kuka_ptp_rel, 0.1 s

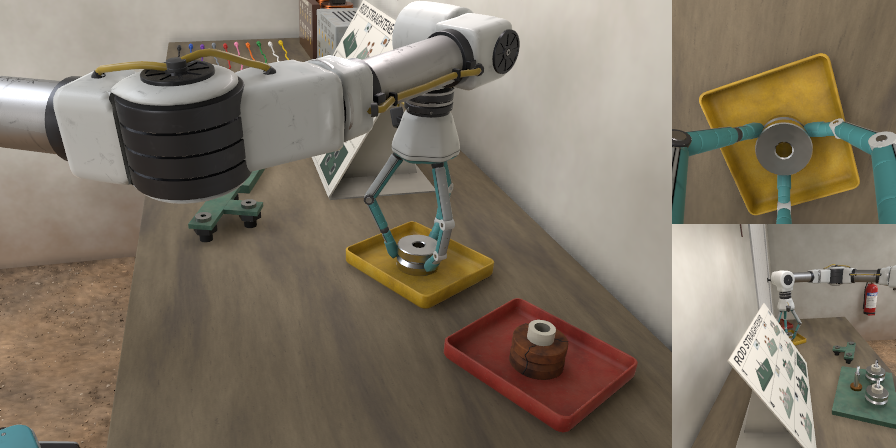R joints 99 62 -87 68 -91 94 -128, 621 -458 25, 0 0 -100, 70 -71 0, 50, tips 0 -31 198, 27 16 199, -27 16 199. Torso joints 254. Base. Camera 72 -1002 465, 53 71 -46, 80 -60 0

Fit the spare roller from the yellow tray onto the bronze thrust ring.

PTP_REL {A1 0.30, A2 -0.07, A3 0.07, A4 -0.05, A5 0.00, A6 0.36, A7 0.02}
GRIP(34.2)
